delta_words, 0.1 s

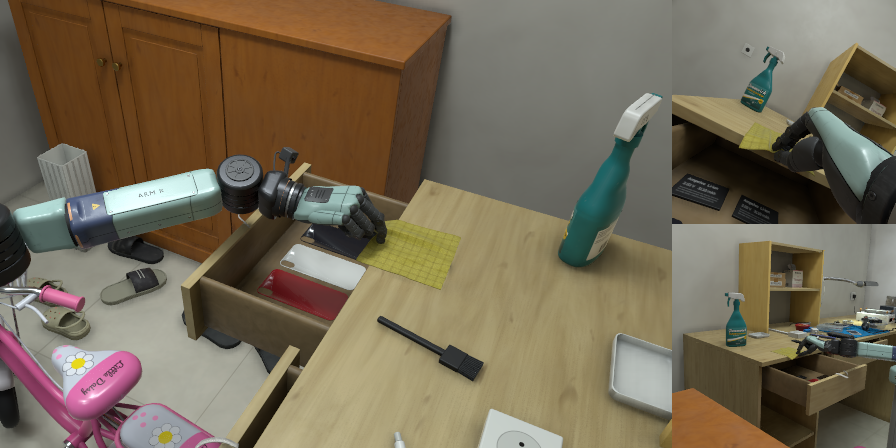R 104 578 731, 72 68 -8, 64 -71 -29, 0, tips 14 38 125, 25 48 125, 7 50 127, -10 40 62, -21 40 55. Camera 720, 4 61 79, 100 -6 0

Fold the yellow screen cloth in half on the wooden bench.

R right 2 up 6 near 1 tipaway 1 tipleft 3t501512496i498496499m499493496r500500498l500500499
